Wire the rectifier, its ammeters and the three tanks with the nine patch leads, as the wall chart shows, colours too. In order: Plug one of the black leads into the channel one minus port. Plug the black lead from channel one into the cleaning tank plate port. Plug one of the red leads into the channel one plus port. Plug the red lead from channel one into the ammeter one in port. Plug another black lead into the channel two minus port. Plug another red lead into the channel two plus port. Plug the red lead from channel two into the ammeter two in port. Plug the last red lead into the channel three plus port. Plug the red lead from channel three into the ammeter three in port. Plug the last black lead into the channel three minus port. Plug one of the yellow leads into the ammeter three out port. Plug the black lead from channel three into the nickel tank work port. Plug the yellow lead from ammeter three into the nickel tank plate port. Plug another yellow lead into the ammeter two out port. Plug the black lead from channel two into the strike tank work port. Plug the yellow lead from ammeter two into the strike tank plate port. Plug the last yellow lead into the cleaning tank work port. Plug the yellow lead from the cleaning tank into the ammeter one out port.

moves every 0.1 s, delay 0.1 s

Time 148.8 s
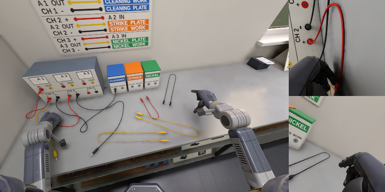C546 R568621355485587547500452588072t515488623i516605624m506544574r490540566l479539560e594624240 L364647335425564519475500403003t517466607i518439608m506457574r490460566l478461559e423634233 E500546

hold
Lt501500500i501506500
Lt500500499i500503498
Lt500496498i501505497m500500498r500499498l501500498
Lt501493496i502507495m500500497r500500497
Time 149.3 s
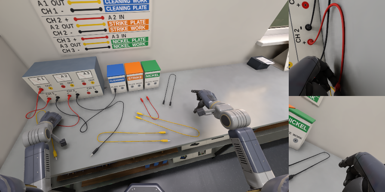C546 R568621355485587547500452588072t515488623i516605624m506544574r490540566l479539560e594624240 L364647336425564519475500403001t517466606i518443608m506457574r490460566l478461559e422634233 E500546

Li501507497m500500497l501500497
Lm500500497r500500497
Lm500500497r500500497l501500498
Lm500500497l500500498
L499500499m500500497r500500497l500500498
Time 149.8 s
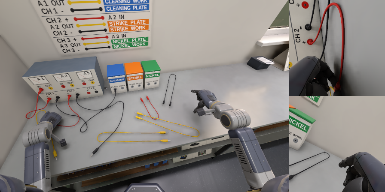C546 R568621355485587547500452588072t515488623i516605624m506544574r490540566l479539560e594624240 L364647336425564519475500403000t518466606i518444608m506457569r490460562l479460556e422634233 E500546

L500495499
L500489499m500500497r500499497l500499498e499500503
L501481499t500495498i501505497m500500497l500499498e499500506
L502477498t500497499i501503498m500499498e499500508
L506473495500502500500m500499500r500498500e500501506
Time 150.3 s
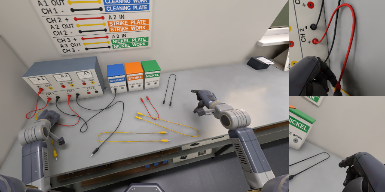C546 R568621355485587547500452588072t515488623i516605624m506544574r490540566l479539560e594624240 L365641335425564519475500403000t518466606i518444608m506457565r490459558l478459552e422634234 E500546

L512470491500503500500m500499501l500500501e499500503
L519468488498506500500m500500502r500499501e501501504
L524466490497510501500
L527464503495517502500t500496498i500504498
L524464517493523503500i500505498m500500499r500500499l501500499
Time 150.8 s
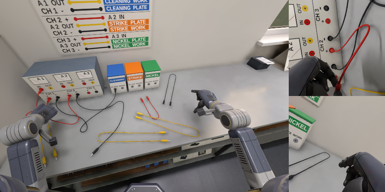C546 R568621355485587547501452588072t515488623i516605624m506544574r490540566l479539560e594624240 L374624332428564527463496407001t518466606i519444608m506456566r490458559l478459553e422634237 E500546

L516472528492527503500t501495497i501505497m500499498r500499498l501499499
L508482534492528504500t501494497i501506497l500499498
L503489535494528505500t501493497m500499498
L500494534495528505500r499500499
L497497532495527505500
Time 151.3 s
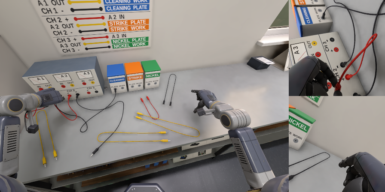C546 R568621354485587547500452588072t515488623i516605624m506544574r490540566l479539560e595624240 L381613349443564551423480439001t518466606i518444608m506455564r490457557l478458551e395618246 E500546

L496499530496525506500m500500499
L496500526498522506500
L497501523499518505500
L497501521499514504500t500495497r500499499
L497500518499511503500t500497498i501504498
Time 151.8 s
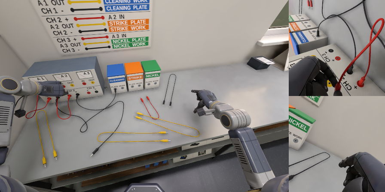C546 R568621354485587547500452588072t515488623i516605624m506544574r490540566l479539560e595624240 L380613366461563568408468477001t518466606i518444608m506455563r489457556l478458551e386604259 E500546

L497500515500506502500t500497499i501503498m500501502r500500501l501500501
L497500512m500501503r500501502l501501502
hold
L500499500m500500502r500501502
hold
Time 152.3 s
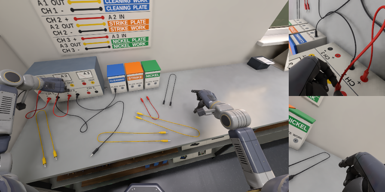C546 R568621354485587547500452588072t515488623i516605624m506544574r490540566l479539560e594624240 L379613372465562570407466484001t518466606i519444608m506456566r490458558l478459553e386599266 E500546

hold
hold
L500503500
L500507500499499500500
L499508500
L499507500
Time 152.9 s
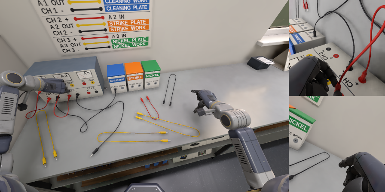C546 R568621354485587547500452588072t515488623i516605624m506544574r490540566l479539560e594624240 L379616373465563569407466483001t518466606i519444608m506456566r490458559l478459553e386600267 E500546

L500504501
L500502501500499500500e498497501
L500500501
L499499502
L500499503
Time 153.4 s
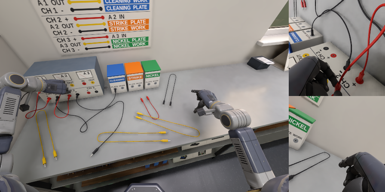C546 R568620354485587547500452588072t515488623i516605624m506544574r490540566l479539560e595624240 L378617374464563569408466483001t518466606i519444608m506456566r490458559l478459553e386600267 E500546

L500499502
L500499501
L500499501
hold
hold
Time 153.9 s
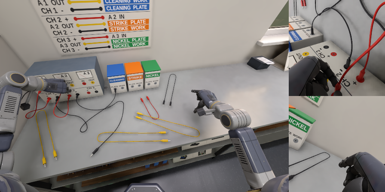C546 R568620354485587547500452588072t515488623i516605624m506544574r490540566l479539560e595624240 L378617375464563569408466483001t518466606i519444608m506456566r490458559l478459553e386599268 E500546

hold
L500499500t501494497i501505497m500500501l500500501
L500499501t501490495i501509495
L500498502500501500500t502489494i502510494m500500499r500499499l500499499
L500498503m500500497r500499498
L499499503500500501500t501486493i502513493l500499498
